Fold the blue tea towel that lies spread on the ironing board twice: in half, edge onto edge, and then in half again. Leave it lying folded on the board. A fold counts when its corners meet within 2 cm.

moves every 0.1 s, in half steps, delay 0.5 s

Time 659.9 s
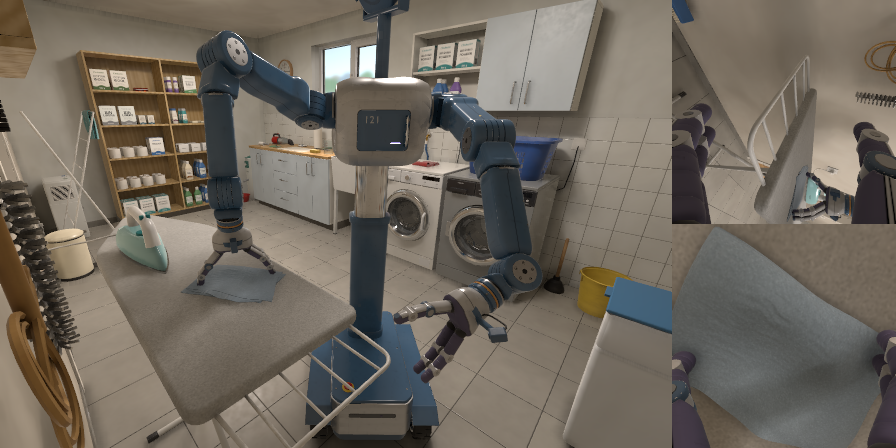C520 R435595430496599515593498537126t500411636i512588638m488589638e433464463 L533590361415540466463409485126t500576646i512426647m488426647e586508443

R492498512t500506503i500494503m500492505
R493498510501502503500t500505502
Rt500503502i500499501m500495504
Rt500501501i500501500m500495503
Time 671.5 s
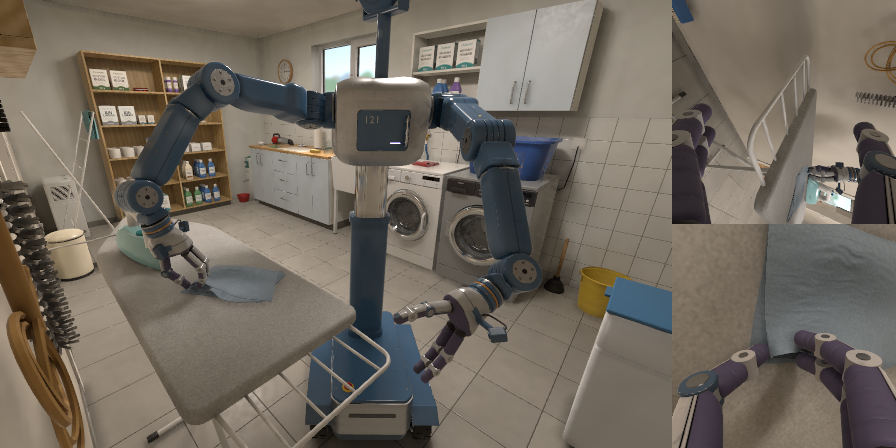C520 R412591418526595517597475494020t500478646i512515648m488516647e424479465 L533590361415540466462409485126t500576646i512426647m488426647e586508443

Ri500499499
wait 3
Rt500507500i500492496m500493496
Rt500509499i500489494m500490494
Ri500489494m500490494
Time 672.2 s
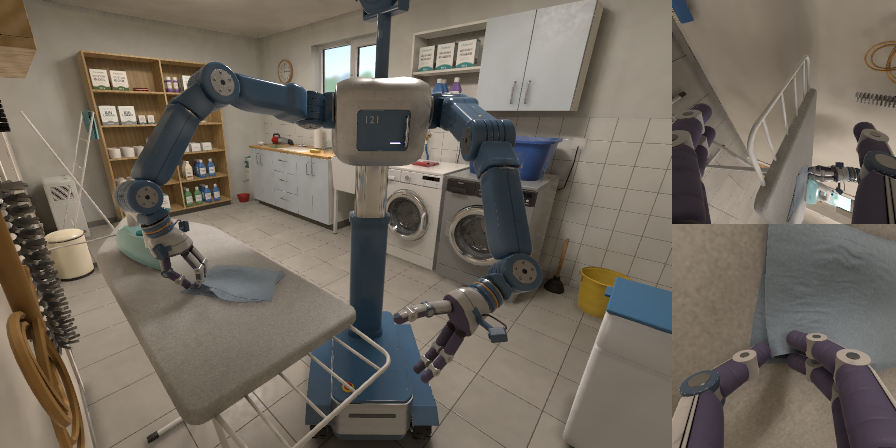C520 R412591418526595517597475494014t500479646i512510647m488510647e424479465 L533590361415540466462409485126t500576646i512426647m488426647e586508443

Rt500504500i500492495m500492495
Ri500495495m500495495
Ri500497497
Rm500498498
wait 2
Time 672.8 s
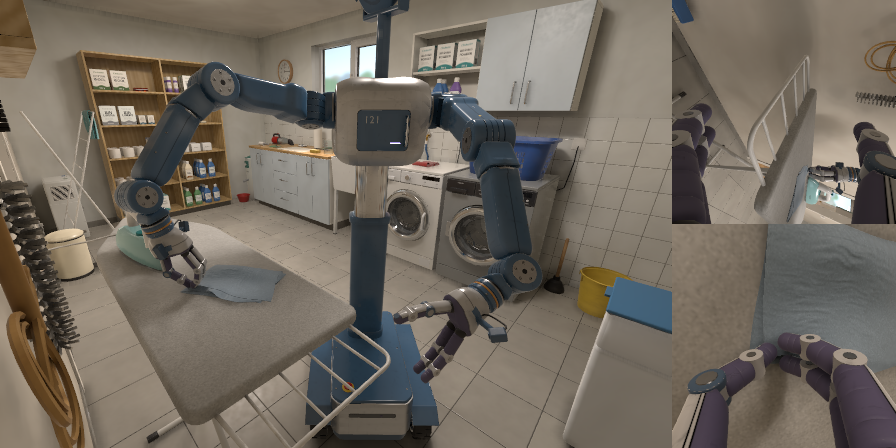C520 R412591418526595517597475494000t500487645i512500641m488500641e424479465 L533590361415540466462409485126t500576646i512426647m488426647e586508443

R506476509501504503500
R516458508500506507500
R534462506499510512500
R549478507497514515500
R558488503499518516500
R558492503499518516500
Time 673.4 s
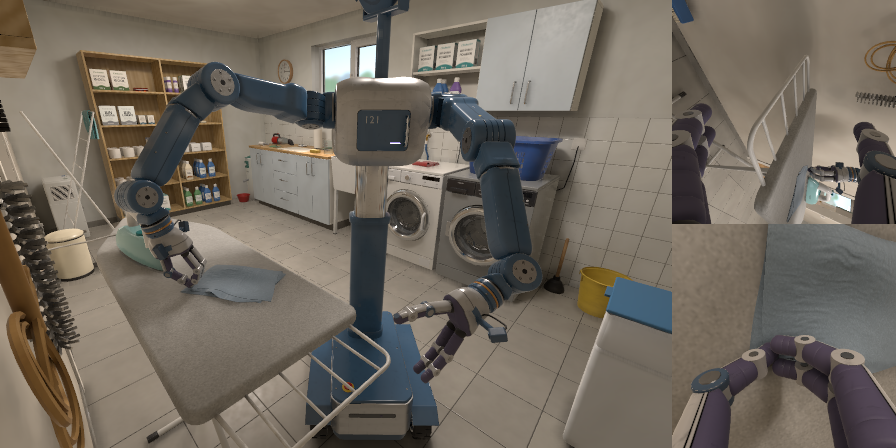C520 R412591418526595517597475494000t500487646i512497638m488496638e424478466 L533590361415540466462409485126t500576646i512426647m488426647e586508443

R558492503499518516500
R560492504496518517500
R560492504496518517500
R555492504497516515500
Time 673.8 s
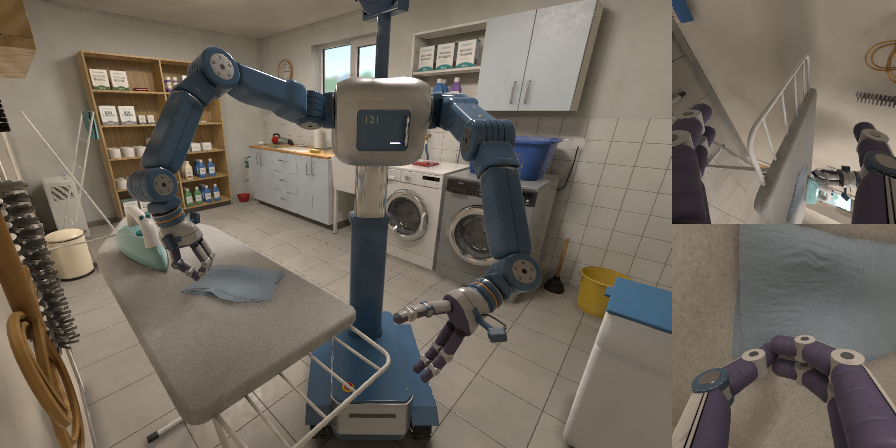C520 R421586417520597513598482487000t500487646i512497638m488496638e425468467 L533590361415540466463409485126t500576646i512426647m488426647e586508443

R534494506499512509500
hold
hold
R493496507
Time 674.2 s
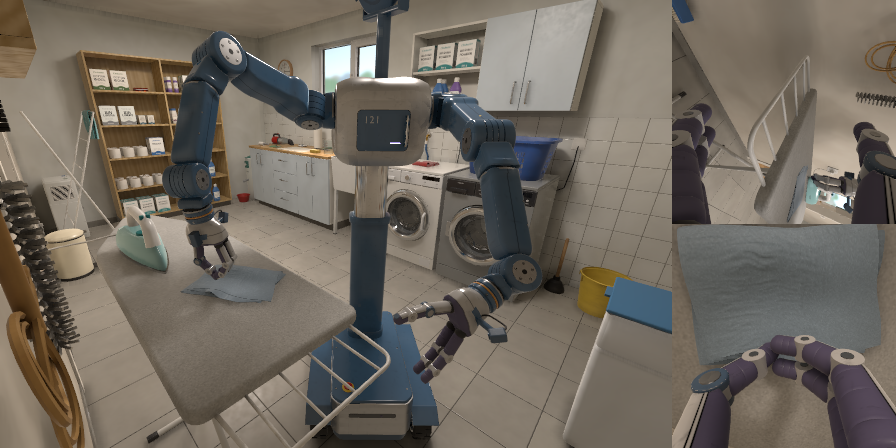C520 R433585416510599510597493476000t500487646i512497638m488496638e433461464 L533590361415540466462409485126t500576646i512426647m488426647e586508443

Rt500502499i500507505m500507505
Ri500515507m500515507
Rt500502500i500516507m500516507
Ri500515505m500515505
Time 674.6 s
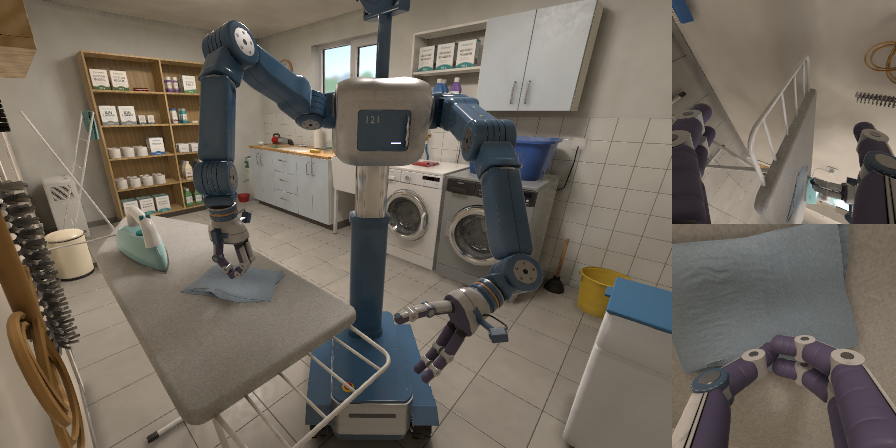C520 R440585415505600508595498470000t500487646i512497638m488496638e437459462 L533590361415540466463408485126t500576646i512426647m488426647e586508443

Ri500514504m500514504
Ri500513503m500514503
Ri500513502m500513502
Ri500512501m500512501
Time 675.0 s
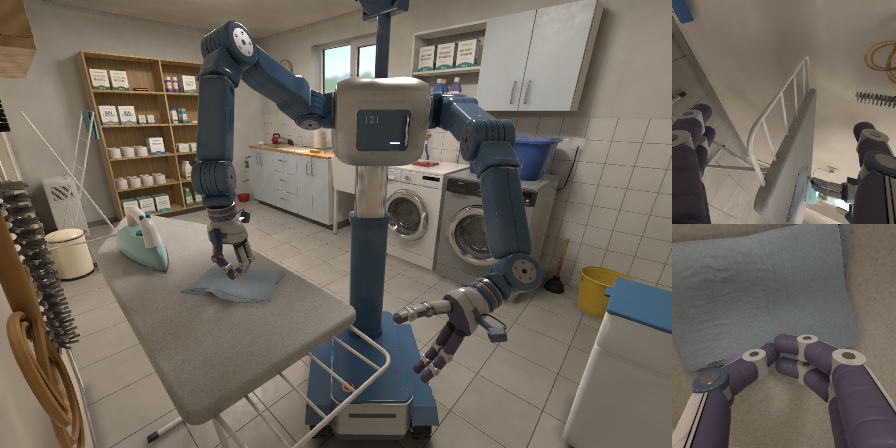C520 R440585415505600508595497470000t500488645i512505643m488505643e437459462 L533590361415540466463409485126t500576646i512426647m488426647e586508443

Ri500511500m500512500
Ri500511499m500512499
Ri500511499m500512499
Ri500511499m500511499
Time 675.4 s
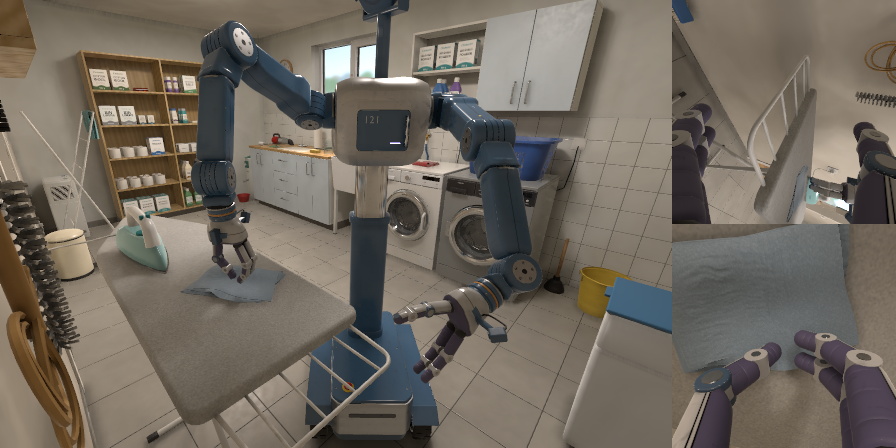C520 R440585415506600508595497470015t500489646i512521648m488521647e437459462 L533590361415540466462409485126t500576646i512426647m488426647e586508443

Ri500508499
R496498509
R494508508
R495520507
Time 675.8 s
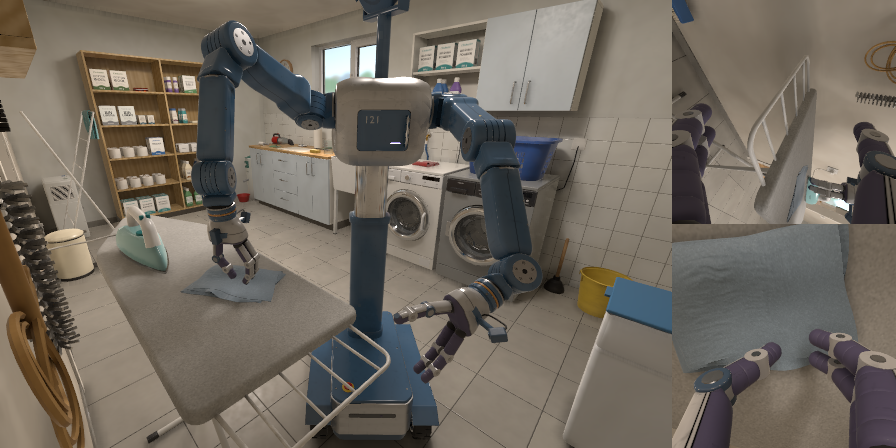C520 R440585415506600508595497470029t500489646i512534648m488535648e437459462 L533590361415540466462409485126t500576646i512426647m488426647e586508443

R495524507i500501500
R495522507
R495516507
R495512507
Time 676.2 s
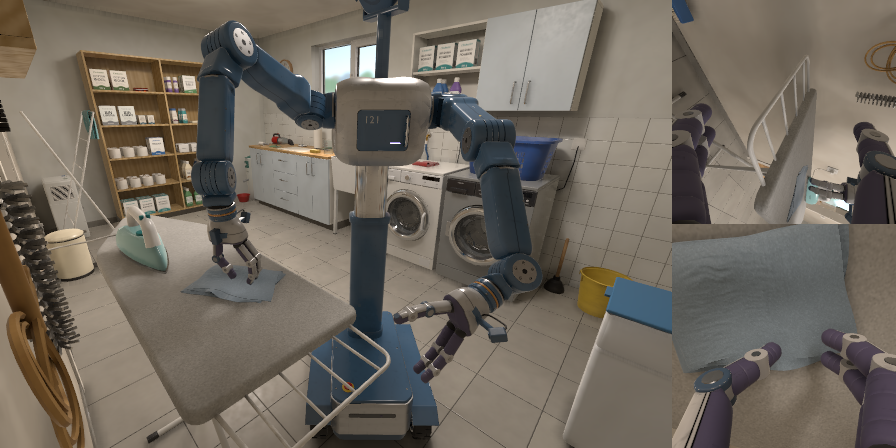C520 R440585415505600508595497470038t500489646i512543647m488544647e437460462 L533590361415540466463409485126t500576646i512426647m488426647e586508443

R495512507
R495512507
hold
hold
